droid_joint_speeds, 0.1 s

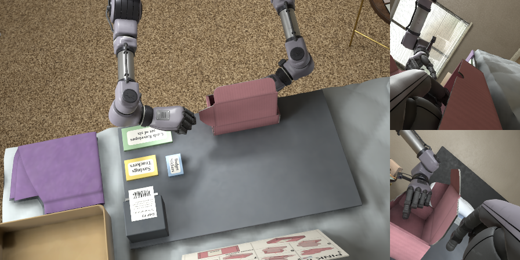R joints 22 20 65 84 -84 -90, 514 -244 828, 11 45 -88, 21 86 47, 10, tips 15 29 125, 22 64 126, 5 43 74, -11 40 66, -27 38 59. L joints 9 -9 67 63 -69 -116, 453 -21 736, 33 -47 -82, 6 87 -48, 4, tips 16 -35 123, 22 -64 126, 5 -43 74, -11 -40 66, -27 -37 60. Torso joints 595. Base. Camera 1310 -291 2216, -49 4 -87, 24 97 -9

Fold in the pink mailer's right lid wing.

[-0.10, -0.13, 0.19, -0.06, 0.12, 0.08, 0.90, 0.000, 0.000, 0.000, 0.000, 0.000, 0.000, 0.000, 0.000, 0.000, 0.000, 0.000, 0.000, 0.000, 0.000, 0.000, -0.01, 0.00, 0.00, 0.00, 0.00, 0.00, 0.54, 0.000, 0.000, 0.000, 0.000, 0.000, 0.000, 0.000, 0.000, 0.000, 0.000, 0.000, 0.000, 0.000, 0.000, 0.000, 0.000, 0.000, 0.000, 0.00]
